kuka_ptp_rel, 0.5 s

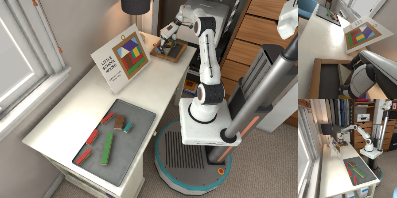R joints 82 48 64 2 103 -152, 254 -591 819, -1 2 -100, 87 50 0, 41, tips 21 25 176, 22 110 178, 9 64 89, -14 60 79, -31 60 72. Torso joints 404. Base. Camera 388 651 1760, 0 -61 -79, -100 -3 3

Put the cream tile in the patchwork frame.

PTP_REL {A1 -0.01, A2 -0.22, A3 0.39, A4 0.10, A5 -0.19, A6 0.00}
GRIP(48.6)
SET_thumb({thumb_x -1.1, thumb_y -14.3, thumb_z 1.0})
SET_index({index_x -1.0, index_y 12.9, index_z 1.0})
SET_ring({ring_x 0.4, ring_y -1.1, ring_z 0.5})
